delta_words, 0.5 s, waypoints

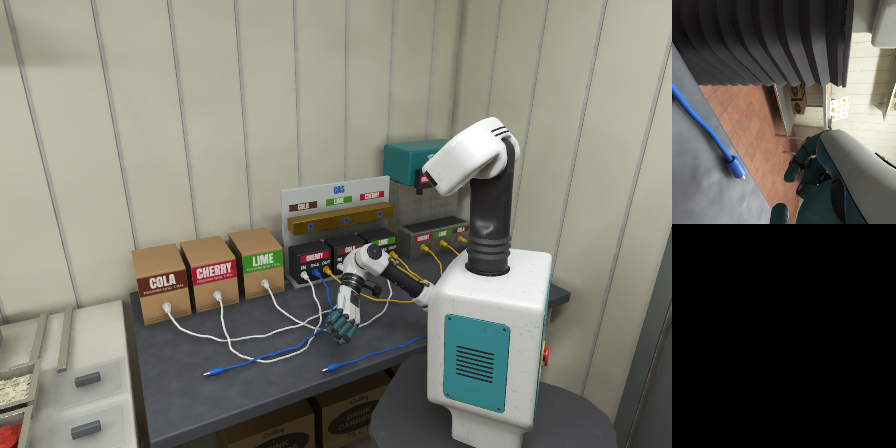R -17 672 941, -66 70 -27, 38 0 -93, 12, tips 18 28 107, 18 66 108, 7 44 75, -10 40 66, -22 39 59. Base. Camera 753, 0 35 94, 100 0 0

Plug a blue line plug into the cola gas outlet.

R right 8 down 37 near 24 ccw 6 tipleft 1t500500500i500500500m500500499r500500500l500500499 B499499500
